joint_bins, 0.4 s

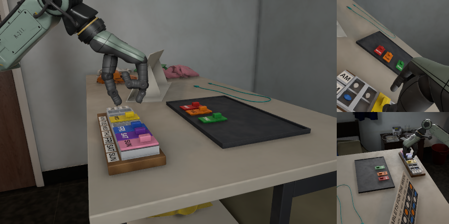R joints 32 -4 124 22 -89 -33, 477 -139 91, 0 0 -100, 99 11 0, 19, tips 19 29 148, 20 82 150, 8 52 89, -13 48 80. Torso joints 699. Base. Camera 448 -745 230, 20 94 -29, 98 -22 -3

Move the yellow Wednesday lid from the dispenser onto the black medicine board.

129 124 116 127 141 123 42 128 128 128 128 128 128 128 128 128 128 128 128 128 128 128 128
